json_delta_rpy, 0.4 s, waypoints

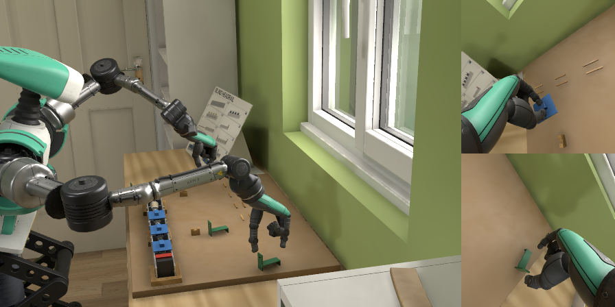R 686 -376 79, -8 -18 -98, 95 29 -13, 41, tips 16 8 125, 15 86 125, 6 44 74, -10 41 66, -21 39 60. L 607 142 115, -7 13 -99, -95 -30 3, 1, tips 15 -34 123, 16 -57 124, 7 -45 63, -10 -43 56, -22 -42 51. Base. Camera 387 -1554 686, 17 94 -30, 98 -19 -4

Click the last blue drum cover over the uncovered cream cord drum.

{"right": {"position": {"x": 0.2, "y": -0.1, "z": 0.3}, "rotation": {"roll": -0.4, "pitch": -0.1, "yaw": -0.3}, "thumb": {"thumb_x": 0.0, "thumb_y": 0.1, "thumb_z": 0.0}, "index": {"index_x": -0.2, "index_y": 0.2, "index_z": -0.2}, "middle": {"middle_x": 0.1, "middle_y": 0.0, "middle_z": -0.6}, "ring": {"ring_x": 0.0, "ring_y": 0.0, "ring_z": -0.2}, "little": {"little_x": 0.4, "little_y": 0.0, "little_z": -0.1}}, "left": {"position": {"x": -137.8, "y": -96.9, "z": -0.1}, "rotation": {"roll": -0.8, "pitch": 2.0, "yaw": -13.6}, "grip": 0.00, "thumb": {"thumb_x": 0.9, "thumb_y": -9.7, "thumb_z": -3.0}, "index": {"index_x": 1.8, "index_y": 8.7, "index_z": -3.1}, "middle": {"middle_x": 0.0, "middle_y": 0.5, "middle_z": 0.3}, "ring": {"ring_x": -0.2, "ring_y": -0.2, "ring_z": -0.1}, "little": {"little_x": 0.6, "little_y": 0.7, "little_z": 0.4}}}
